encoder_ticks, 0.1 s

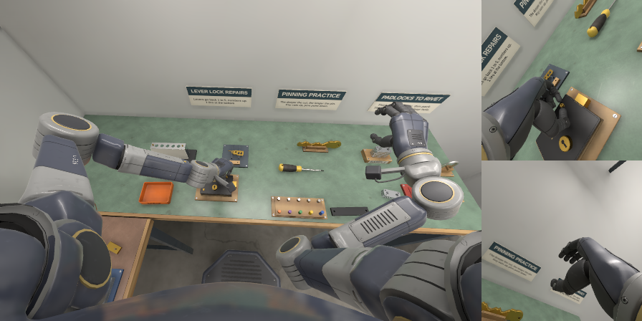R joints -38 17 89 123 50 -66 -53, 479 -358 354, 77 -4 -64, 64 -3 77, 50, tips 15 14 124, 21 79 126, 4 79 125, -12 80 122, -28 82 109. L joints 32 72 -135 92 11 -35 90, 450 85 34, 0 1 -100, -89 45 1, 5, tips 18 -32 106, 18 -62 108, 7 -43 72, -10 -40 63, -21 -39 56. Torso joints 772. Base. Head 3 58. Camera 102 4 739, 53 3 -85, 5 -100 0
1621,2246,3061,3451,2612,1294,1443,50,15,14,124,21,79,126,4,79,125,-12,80,122,-28,82,109,2414,2871,515,3092,2178,1647,3077,5,18,-32,106,18,-62,108,7,-43,72,-10,-40,63,-21,-39,56,772,0,0,2048,2084,2708

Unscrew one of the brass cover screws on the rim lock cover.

1623,2247,3059,3451,2613,1294,1443,50,15,14,124,21,80,126,4,79,125,-12,80,122,-27,82,109,2379,2958,441,3012,2158,1974,2944,6,17,-32,106,18,-62,108,7,-43,73,-10,-40,65,-21,-39,58,772,0,0,2048,2084,2708
